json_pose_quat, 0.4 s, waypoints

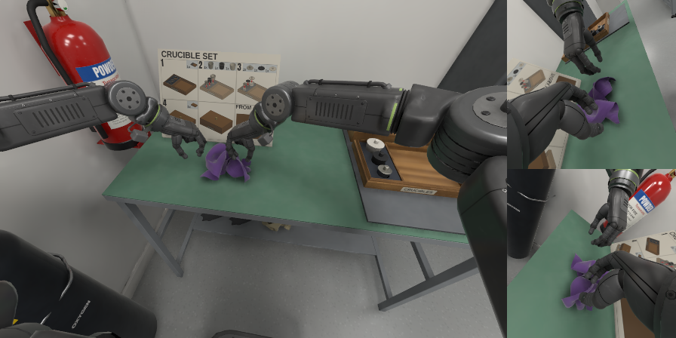R 530 115 103, 0 -1 -100, 25 97 -1, 24, tips 13 21 105, 20 58 105, 5 58 106, -8 34 56, -18 33 50. L 519 251 104, 1 -1 -100, -55 83 -1, 24, tips 12 -21 105, 20 -58 106, 5 -58 105, -9 -33 55, -18 -33 50. Base. Camera 129 22 475, 69 10 -72, 15 -99 1
{"right": {"position": [0.530, 0.115, 0.103], "rotation": [0.001, 0.128, 0.992, -0.004], "gripper": 0.024, "thumb": [0.013, 0.021, 0.105], "index": [0.020, 0.058, 0.105], "middle": [0.005, 0.058, 0.106], "ring": [-0.008, 0.034, 0.056], "little": [-0.018, 0.033, 0.050]}, "left": {"position": [0.519, 0.251, 0.104], "rotation": [0.003, -0.288, 0.958, -0.005], "gripper": 0.024, "thumb": [0.012, -0.021, 0.105], "index": [0.020, -0.058, 0.106], "middle": [0.005, -0.058, 0.105], "ring": [-0.009, -0.033, 0.055], "little": [-0.018, -0.033, 0.050]}, "base": [0.000, 0.000, 0.000]}

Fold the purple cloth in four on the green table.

{"right": {"position": [0.533, 0.109, 0.102], "rotation": [-0.002, 0.128, 0.992, 0.000], "index": [0.020, 0.057, 0.105], "middle": [0.005, 0.057, 0.106], "ring": [-0.008, 0.034, 0.055], "little": [-0.018, 0.033, 0.049]}, "left": {"position": [0.523, 0.245, 0.104], "rotation": [0.002, -0.287, 0.958, -0.001], "thumb": [0.012, -0.021, 0.104], "index": [0.020, -0.057, 0.105], "ring": [-0.009, -0.034, 0.055]}, "base": [0.000, -0.001, -0.001]}
